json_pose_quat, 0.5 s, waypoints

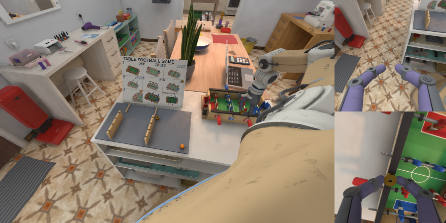R 184 -698 99, 0 1 -100, 80 -60 0, 19, tips 0 -18 145, 0 17 146. L 407 381 216, 63 -44 -64, -57 -82 0, 17, tips 0 17 146, 0 -17 146. Base. Head -40 48. Camera 77 -52 654, 51 -43 -74, -64 -77 0
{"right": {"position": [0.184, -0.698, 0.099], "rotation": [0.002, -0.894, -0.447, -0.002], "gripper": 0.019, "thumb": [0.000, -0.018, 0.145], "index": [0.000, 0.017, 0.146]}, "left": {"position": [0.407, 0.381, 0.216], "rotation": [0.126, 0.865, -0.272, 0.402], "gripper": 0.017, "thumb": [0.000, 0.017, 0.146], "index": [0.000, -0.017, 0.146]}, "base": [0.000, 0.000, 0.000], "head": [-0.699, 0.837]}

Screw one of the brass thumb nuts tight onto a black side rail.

{"right": {"position": [0.185, -0.699, 0.100], "rotation": [0.000, -1.000, 0.024, 0.000], "gripper": 0.005, "thumb": [0.000, -0.009, 0.142], "index": [0.000, 0.001, 0.140]}, "left": {"position": [0.406, 0.381, 0.216], "rotation": [0.127, 0.865, -0.272, 0.403], "index": [0.000, -0.017, 0.147]}, "head": [-0.693, 0.837]}
